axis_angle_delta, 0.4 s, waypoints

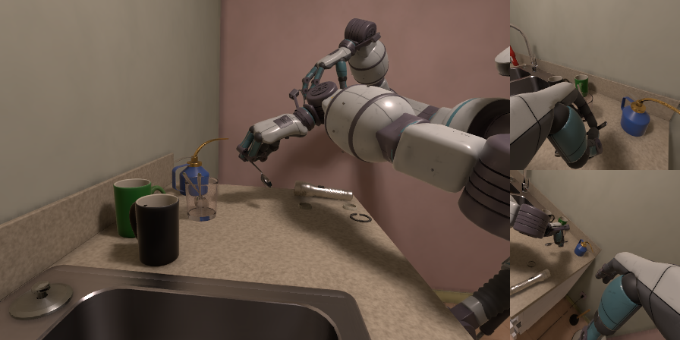R 509 -435 312, 0 0 -100, 100 0 0, 119, tips 21 -14 152, 30 130 154, 6 130 155. L 831 -214 115, 36 -42 -83, -83 -54 -9, 0, tips 24 -46 133, 28 -66 135, 9 -55 79. Camera 990 509 262, -23 -95 -22, -97 23 4

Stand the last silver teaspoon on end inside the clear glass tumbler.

right position: 0.0 0.0 0.0; rotation: -0.66 0.59 -0.46 0.1; thumb: 0.0 0.0 0.0; index: 0.0 0.0 0.0
left position: 9.8 4.0 7.0; rotation: -0.52 -0.67 0.53 27.6; gripper: 0.1; thumb: 0.1 -0.6 -0.3; index: 0.1 0.6 -0.3; middle: 0.0 0.1 0.0
